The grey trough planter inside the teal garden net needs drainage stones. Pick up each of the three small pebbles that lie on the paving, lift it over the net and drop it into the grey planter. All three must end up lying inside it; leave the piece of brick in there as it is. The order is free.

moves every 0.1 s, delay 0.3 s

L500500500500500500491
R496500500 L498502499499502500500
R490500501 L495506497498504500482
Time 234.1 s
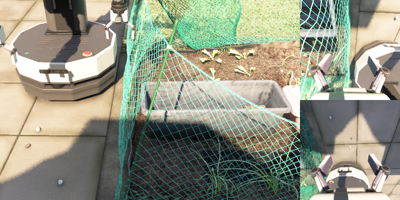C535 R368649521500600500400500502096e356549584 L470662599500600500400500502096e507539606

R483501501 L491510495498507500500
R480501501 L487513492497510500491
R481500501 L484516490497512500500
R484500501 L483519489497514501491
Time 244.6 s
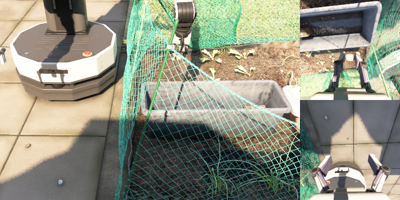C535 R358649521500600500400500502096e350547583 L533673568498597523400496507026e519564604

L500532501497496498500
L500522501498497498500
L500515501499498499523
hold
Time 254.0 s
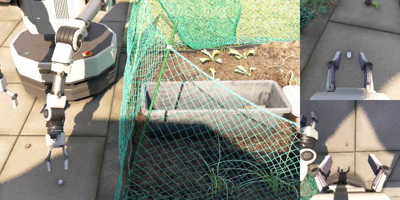C535 R358698521500600500400500502096e350595583 L411750490512567427401500484049e420651574

L501513493500501500500
L502518491
L502518490499501500500
L502517492499501500500
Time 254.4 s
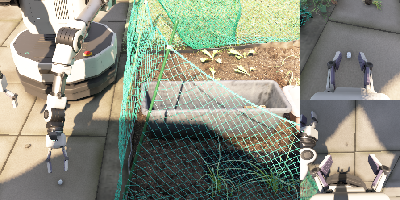C535 R358698521500600500400500502096e350596583 L411752488512567427401500484049e421655574

L502514494499501500500
L502510495499501500500
L502507497499501500500
L502505498499501500500
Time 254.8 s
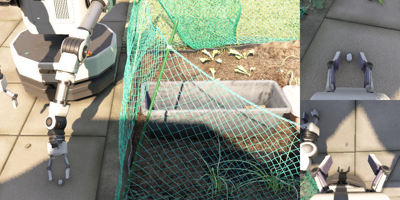C535 R358698521500600500400500502096e350595583 L412759485511567426401500485049e424667577

hold
hold
L500500500
L500500500500500500460
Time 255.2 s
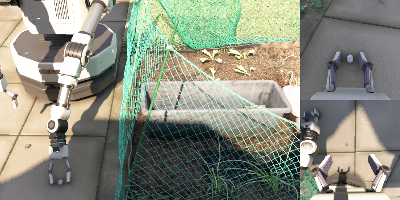C535 R358698521500600500400500502096e350596583 L413761484510566426401500486049e425672579

L500500500500500500460
L500500501500500500460
L501501501500500500472
hold
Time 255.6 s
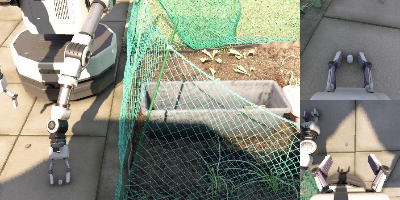C535 R358698521500600500400500502096e350596583 L412761484510566426401500486028e425672579

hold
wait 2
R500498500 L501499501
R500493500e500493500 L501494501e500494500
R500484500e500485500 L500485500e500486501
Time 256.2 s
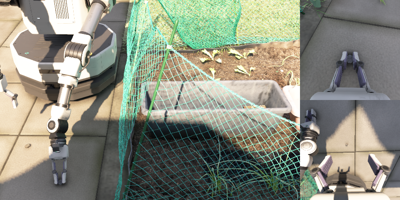C535 R358698521500600500400500502096e350596583 L412761484510566426401500486015e425671579

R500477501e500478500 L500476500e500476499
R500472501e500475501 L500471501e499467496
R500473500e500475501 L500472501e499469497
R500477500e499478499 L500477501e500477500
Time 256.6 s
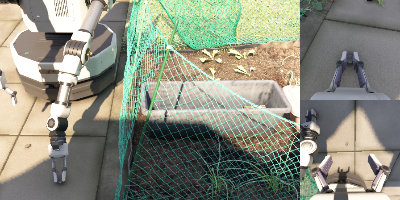C535 R358691521500600500400500502096e350590583 L413754484510566426401500486016e425666578

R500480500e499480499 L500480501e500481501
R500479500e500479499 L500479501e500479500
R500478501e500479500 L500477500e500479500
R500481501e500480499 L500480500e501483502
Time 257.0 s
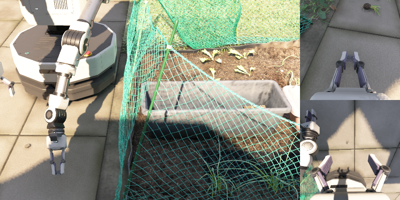C535 R358682521500600500400500502096e350580583 L413745484510566426401500486017e424654578

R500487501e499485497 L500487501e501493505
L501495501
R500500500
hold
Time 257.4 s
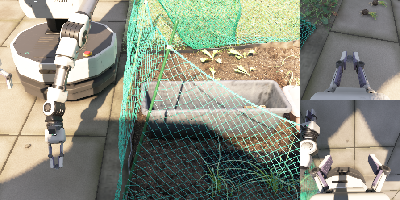C535 R358674521500600500400500502096e350572583 L412737484510566426401500486017e425647578

hold
hold
L503493499501501500500
L508486498502501500500
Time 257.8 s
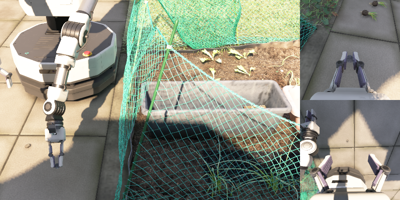C535 R358674521500600500400500502096e350572583 L413737484510566426401500486015e425648579

L515475496504502501500
L520467497506503501500
L524457500507504501500
L526451504508505501500
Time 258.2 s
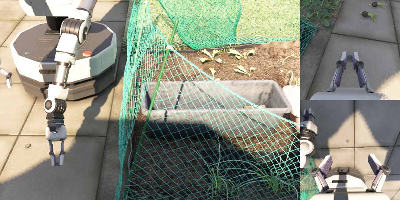C535 R358674521500600500400500502096e350572583 L416732483509568427401500488015e426639575

L528449507508505501500
L528448509508505502500
L528449511508504502500
L528448513508504502500
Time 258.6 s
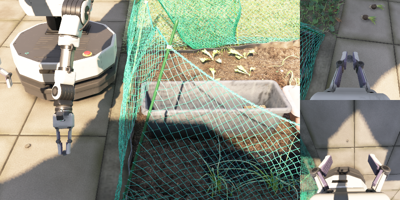C535 R358674521500600500400500502096e350572583 L425714483503575433400500495015e432613569

L527450515507504501500
L527450517506504502500
L527450518506504502500
L527450519506505502500
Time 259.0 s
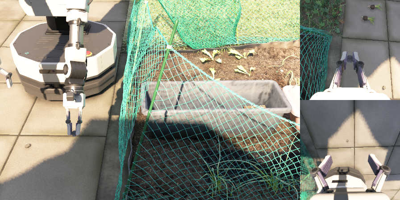C535 R358674521500600500400500502096e350572583 L438690488497581442400497501015e441590571

L527450520506504501500
L525452521506504501500
L524452521506504501500
L524451520505504501500
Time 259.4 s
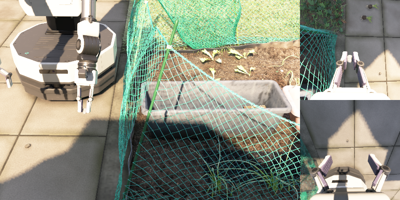C535 R358674521500600500400500502096e350572583 L447672494492585448400494506015e451570577

L524450521505503501500
L524451522505503501500
L524452523504503500500
L524452524504503500500
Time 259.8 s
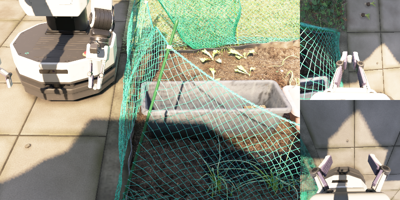C535 R358674521500600500400500502096e350572583 L457652502488588454401492511015e463555588

L525452525504502500500
L526454525505502500500
L528456526504502500500
L530458527504502499500
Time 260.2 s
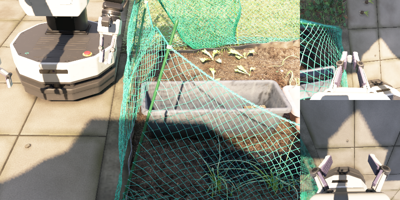C535 R358674521500600500400500502096e350572583 L468630513485590460402490514015e473544601

L533460529504502499500
L536464529504502499500
L541470529504502499500
L544475529504501499500
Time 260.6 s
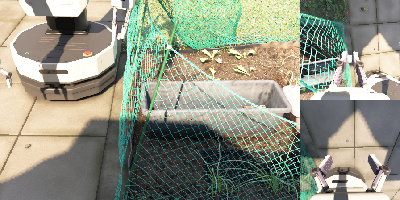C535 R358674521500600500400500502096e350572583 L479615522484592464402490517015e485538616

L547484529505501498500
L550493529505501498500
L551506526505501499500
L549517524505501499500
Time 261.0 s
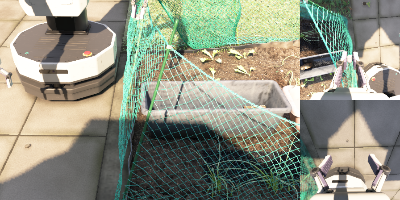C535 R358674521500600500400500502096e350572583 L496605534484594469402489518015e499539628

L545529521505501499500
L541538518504501499500
L535546515503501499500
L529549513503501499500
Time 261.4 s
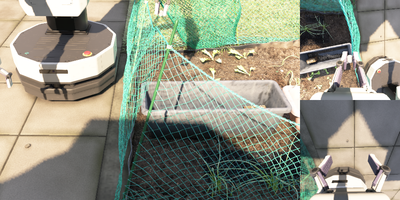C535 R358674521500600500400500502096e350572583 L516611544484595475403488520015e514549634

L524552512503501499500
L521555511503500499500
L518556511502500499500
L515556511502501498500
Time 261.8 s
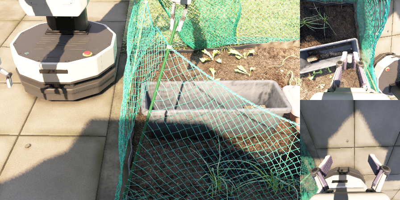C535 R358674521500600500400500502096e350572583 L528630549483596479403488521015e525562636

L513556511502501498500
L511556512
L510556514501500499500
L509556515501500499500
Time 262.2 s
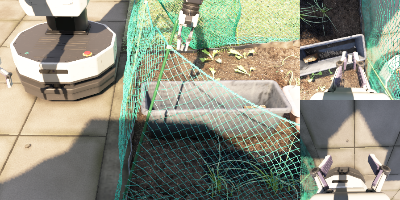C535 R358674521500600500400500502096e350572583 L536656554485597483403488521015e531575636

L508555516502500498500
L507554517
L506549518
L505544518500500498500
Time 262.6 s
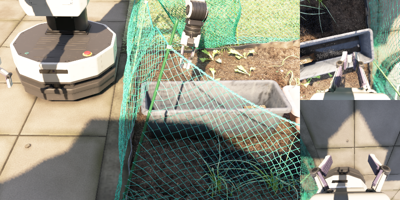C535 R358674521500600500400500502096e350572583 L539676559485598485403489521015e535586635

L504536516
L503528513500500498500
L502519510
L501512507500500499535
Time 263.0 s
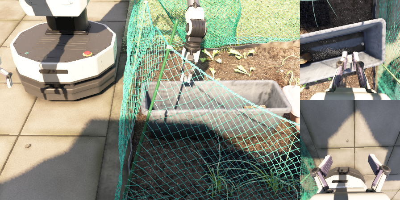C535 R358674521500600500400500502096e350572583 L541696566487598485403490521015e537594635

L501506504
hold
hold
L499499500
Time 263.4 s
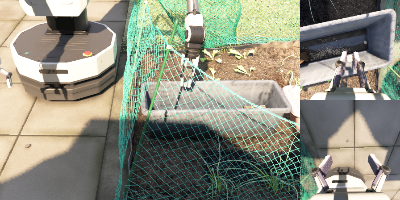C535 R358674521500600500400500502096e350572583 L542701569488598485403491521038e537596635

hold
hold
hold
hold
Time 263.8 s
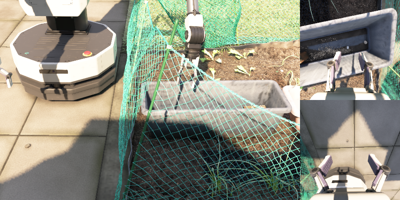C535 R358674521500600500400500502096e350572583 L542701569488598485403492521050e537596635

hold
L499491497
L499480493501501500500
L498467488502502500500
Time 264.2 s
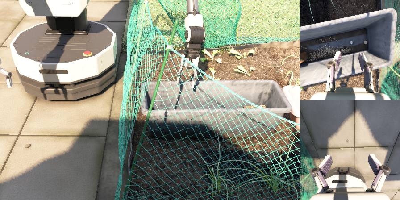C535 R358674521500600500400500502096e350572583 L542701569488598485403492521050e537596635

L496459487502503499500
L495451487502503499500
L495447488502504499500
L494445489501504499500
